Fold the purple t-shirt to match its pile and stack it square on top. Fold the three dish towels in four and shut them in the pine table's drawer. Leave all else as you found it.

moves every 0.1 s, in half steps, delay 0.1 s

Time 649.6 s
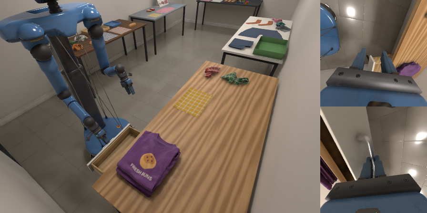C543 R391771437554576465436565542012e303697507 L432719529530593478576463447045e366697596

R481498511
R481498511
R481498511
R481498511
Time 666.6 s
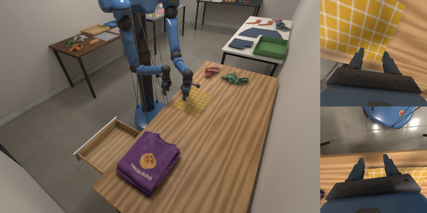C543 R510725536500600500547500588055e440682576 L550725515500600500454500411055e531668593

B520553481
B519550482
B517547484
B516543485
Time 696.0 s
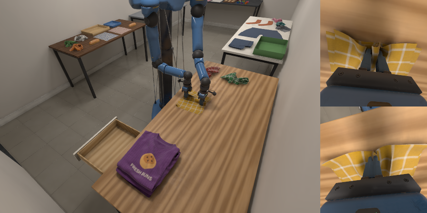C543 R553746544500600500558500582002e489682591 L585748521500600500443500418018e581670598

hold
L500508500502500501492
hold
L500510500500500500500
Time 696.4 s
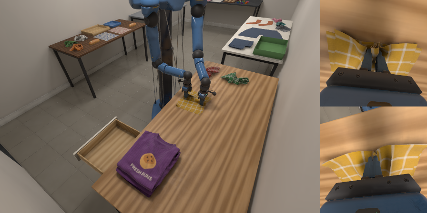C543 R553746544500600500558500582002e489682591 L585748521500600500443500418016e581670598

hold
L499508502500500500492
hold
L500508500502500501493
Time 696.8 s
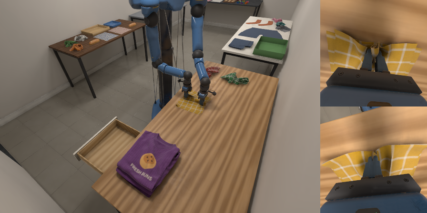C543 R553746544500600500558500582002e489682591 L585748521501600500443500418015e581670599

L500508500502500501493
L500508500499500502493
hold
L500506500
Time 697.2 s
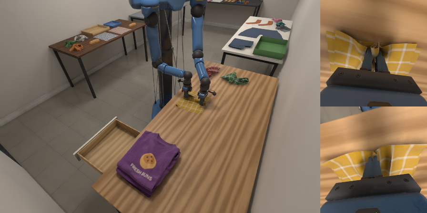C543 R553746544500600500558500582002e489682591 L585748521500600499443500418015e581670598

L499506502502500501500
hold
hold
R499490502 L500496500
R500476500499500497500 L502484501
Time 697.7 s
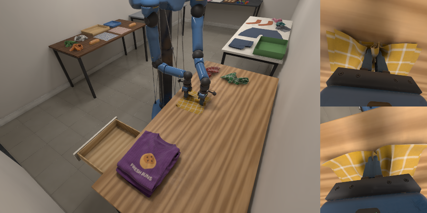C543 R553746544500600500558500582002e489682591 L585748521500600500443500418015e581670599

R500462500497500496500 L503468499
R500452500497500496500 L502456501
R499448502497500496500 L502452501
R499448502498500495500 L500452500
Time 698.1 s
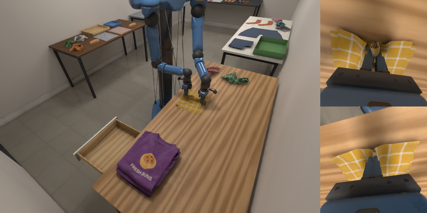C543 R553738544502600499558500582002e487682592 L586742521500600500443500418014e581671600

R500448500496500494500 L501452498
R501448498496500494500 L501452498
R500448500496500494500 L501450498498500499500
R500448500495500493500 L500448500499500497500
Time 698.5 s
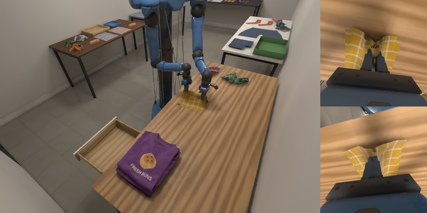C543 R553726544507600496558499582002e486682594 L586731521500600500443500418014e581671601

R500448500494500490500 L500448500499500497500
R500448500494500490500 L500448500497500496500
R500448500495500493500 L500448500
R500450500495500493500 L500450500499500497500
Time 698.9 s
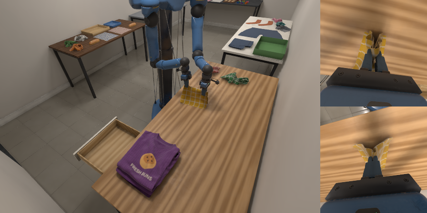C543 R553715544514599492557499582002e484682595 L586719521502600498443500418014e581671601

R500460500496500494500 L503458499
R500474500498500495500 L500472500499500497500
R500486500 L500486500
hold
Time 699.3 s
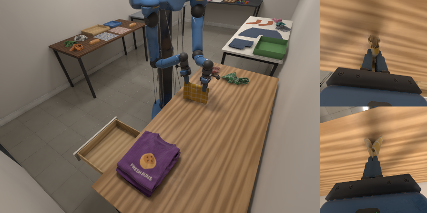C543 R553706544519598489557498582002e484682595 L586710521504600497443500418014e581671600

hold
hold
hold
hold
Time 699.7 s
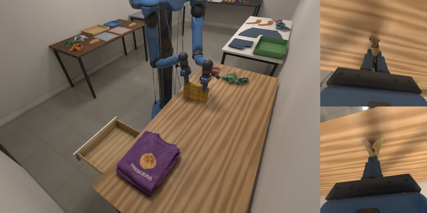C543 R553705544519598489557498582002e484682595 L586710521504600497443500418014e581671600

hold
hold
hold
hold
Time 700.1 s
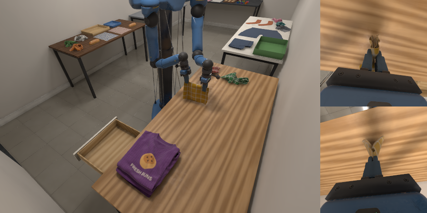C543 R553705544519598489557498582002e484682595 L586710521504600497443500418014e581671600

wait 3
R500500496496494503500 L504498502499496502500
R498498490496488504500 L508496506496488503500
R498498486495482506500 L513496509496482504500
R497498483494478508500 L514496512495478506500
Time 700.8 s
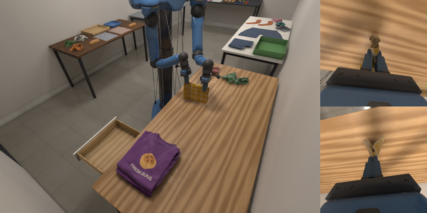C543 R552705543517598488552501585002e485682594 L587709522503600496448498415014e582672602

R497498483493476510500 L513498513493476505500
R498498481491476509500 L513498513493476505500
R499498479492476507500 L512498512493476505500
R499500479492476507500 L509500513493474505500
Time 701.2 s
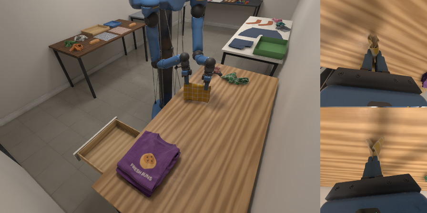C543 R552705539514598485537509592002e487682592 L590709524500600491463492408014e583673605

R499500479492476507500 L509500513491474505500
R501500480490476506500 L508500515492476503500
R503498479491476505500 L508498515492476503500
R503498479493476505500 L509498513491476505500
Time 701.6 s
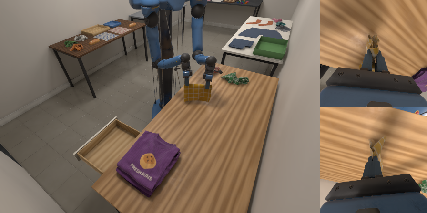C543 R552705534512597481516517597002e489682590 L592709527499599484484484403014e583677613

R503500479490476506500 L509500513492476503500
R505500480491476505500 L506500514493476501500
R506498479491476505500 L504500515490476502500
R506498479489476504500 L504500515490474502500
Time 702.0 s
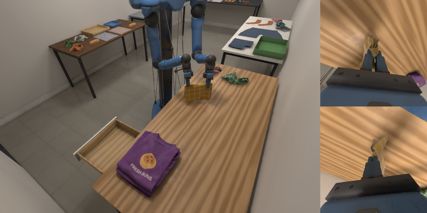C543 R553705530512597478499522597002e490682589 L594709530500598479501479402014e583678617

R508500479489476504500 L504500515491474500500
R508500479490478502500 L502498514491476500500
R510500480490478502500 L502498514491476500500
R510500480490476502500 L502500514491476500500
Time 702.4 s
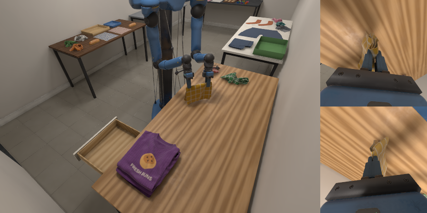C543 R555705525514595473481530594002e491681588 L595709533505596472520471406014e582680624

R510498480490474502500 L500500513492476498500
R511498483490476502500 L498500513492476498500
R510500485493482501500 L499500511494482499500
R505500489496488500500 L499498506494488499500
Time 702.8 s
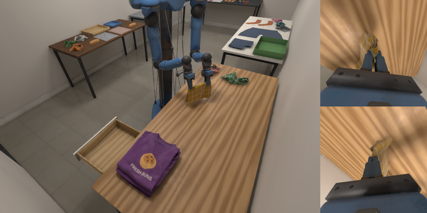C543 R557705521518593469464536586002e492681588 L595709536511594467537465414014e580681630

R503498495
L499500502500498500500
hold
hold
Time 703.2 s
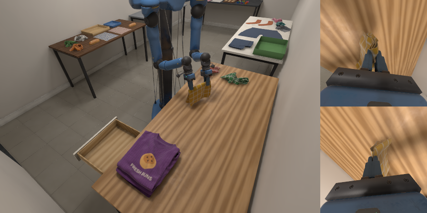C543 R558705519519593468459537583002e492681587 L595709537513593465542463417014e580681632

hold
hold
B499498501
B497495503
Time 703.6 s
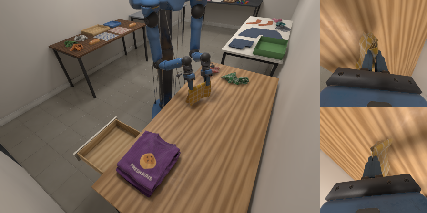C543 R558705519519593468459537583002e492681587 L595709537513593466542463417014e580681632

B495491505
B493487507
B492483508
B490480510
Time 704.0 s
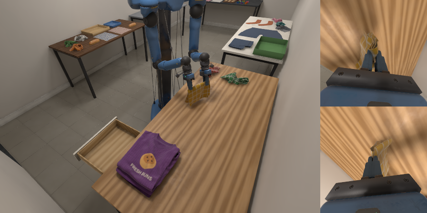C543 R556705520520593468458537583002e489681587 L592709539514593466543463418014e576681633

B488477513
B486474515
B485471516
B483467517
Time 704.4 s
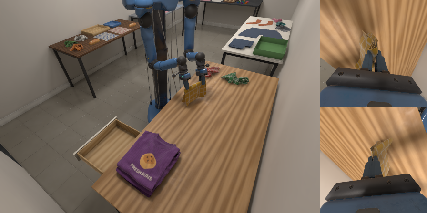C543 R549705521521593469455537581002e479681586 L585709541515593466546463419014e565681635

B482464519
B481462521
B480460522
R500500500 B478458523
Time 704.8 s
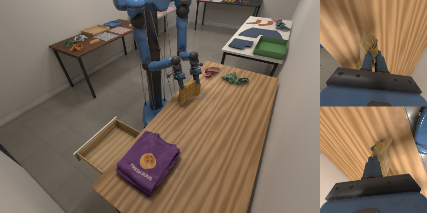C543 R538705523523593470450537578002e465681583 L572709545517593467551463422014e547681638

L500500500500500500495 B477457524
B477455524
B477453525
B476453526
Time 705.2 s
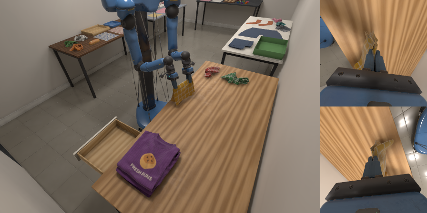C543 R525705525525593472445537574002e447681579 L557709549519593469556463426008e525681640

B476452526
B476452526
B476452526
B476453526
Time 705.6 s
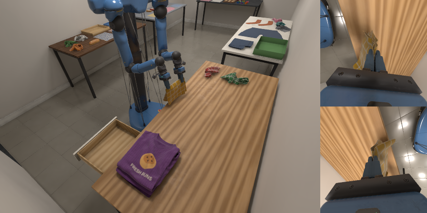C543 R510705525527593474439537570002e428681573 L540709552522593470562463431007e501681640

B476453525
B477454524
B478456524
B478457524
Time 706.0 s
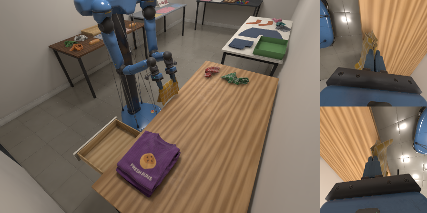C543 R495705524529593476434537565002e410681566 L523709554524593472567463436007e477681638

B479459522
B480461521
B481464520
B482466519
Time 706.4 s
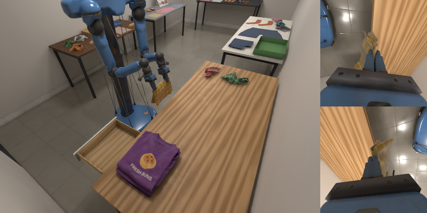C543 R482705522531593479429537560002e394681558 L508709554526593474572463441007e456681635

B484469517
B486472515
B487475513
B489478512
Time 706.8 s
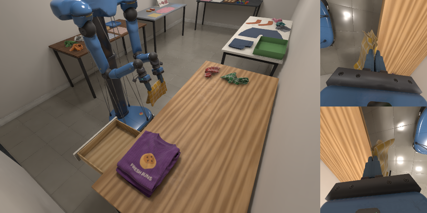C543 R471705520532593480426537556002e380681550 L495709553528593475575463445007e438681631

B491482510
B492486508
B494490506
B496493504
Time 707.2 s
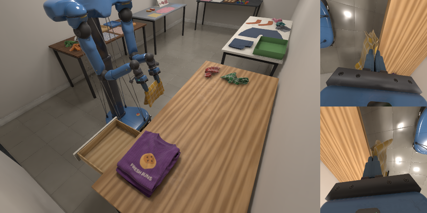C543 R466705519533593482424537553002e375681547 L489709553528593476577463447007e430681629

hold
L503500501 B500497500
B500493500
B500486500
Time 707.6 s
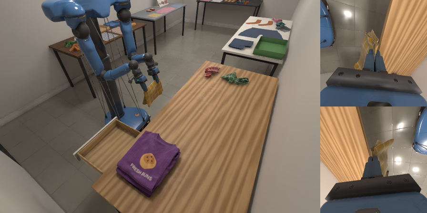C543 R465705519533593482424537553002e374681546 L488709552528593476577463448007e429681628

B500480500
B500474500
B500468500
B500462499
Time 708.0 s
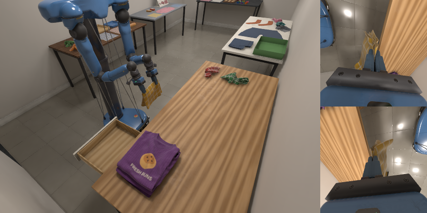C543 R461705512532593481424537553002e370681539 L484709546528593476577463448007e425681621

B500458499
B500455500
B500451500
B500447500
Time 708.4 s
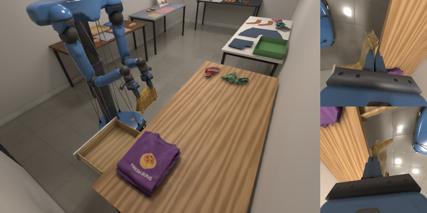C543 R450705497533593481424537553002e359681524 L474709530528593476577463448007e414681606

B500444499
B500442499
B500441499
B500440500
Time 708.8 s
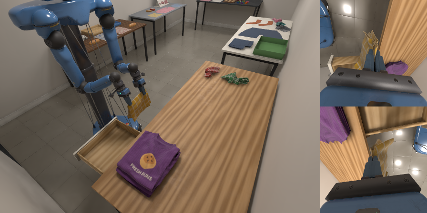C543 R434705473533593481424537553002e341681498 L457709507528593476577463448007e396681580

B500440500
B500440500
B500442499
B500444499
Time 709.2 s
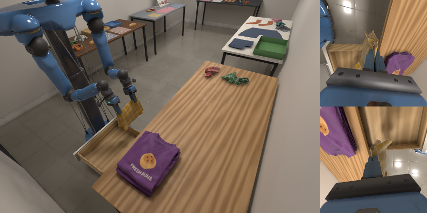C543 R421705453533593481424537553002e330681481 L444709487528593476577463448007e385681563

B500447500
B500450500
B500454499
B500458499
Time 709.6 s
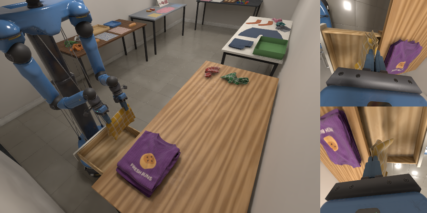C543 R406705433533593482424537553002e316681461 L430709467528593476577463447007e371681543

B500462500
B500467500
B500473500
B500480500
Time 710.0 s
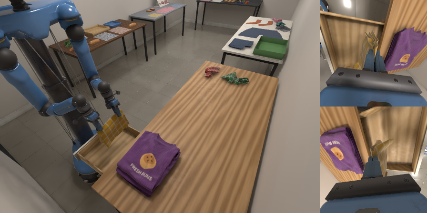C543 R395705417533593482424537554002e304681445 L419709451528593476577463447007e360681527

B500486500
B500491500
hold
hold
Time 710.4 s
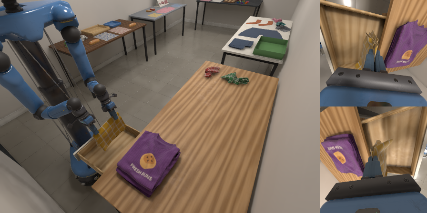C543 R392705413533593482424537554002e302681441 L416709447528593476577463447007e357681523

hold
hold
hold
hold
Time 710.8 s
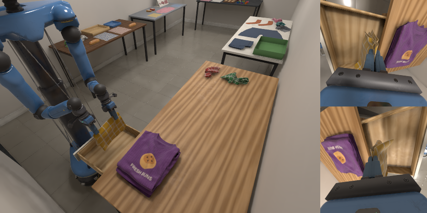C543 R393705414532593481424537553002e302681441 L416709447528593476577463447007e357681523

hold
hold
hold
hold
